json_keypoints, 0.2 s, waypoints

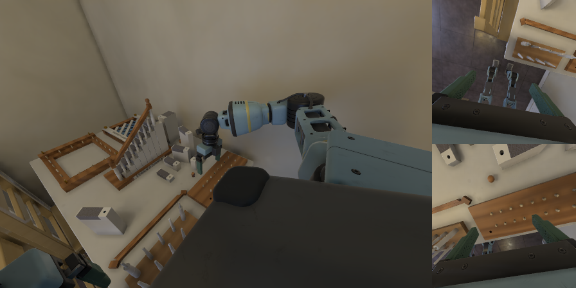R 422 -439 131, 0 9 -100, -10 -99 -9, 110. L 320 47 302, 0 0 -100, 2 -100 0, 110. Base. Head -57 38. Camera 146 -72 607, 43 -66 -62, -84 -55 0
{"right": {"points": [422.8, -450.1, 250.3, 429.2, -374.6, 136.9, 415.8, -503.3, 124.9]}, "left": {"points": [320.2, 46.2, 422.2, 321.0, -18.5, 302.1, 318.5, 111.5, 302.4]}, "base": [0.0, 0.0, 0.000], "head": [-0.991, 0.663]}

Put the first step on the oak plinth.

{"right": {"points": [429.5, -442.8, 257.7, 433.9, -371.6, 141.4, 425.0, -501.1, 134.4]}, "left": {"points": [320.3, 46.1, 421.9, 321.1, -18.7, 301.8, 318.6, 111.3, 302.0]}}
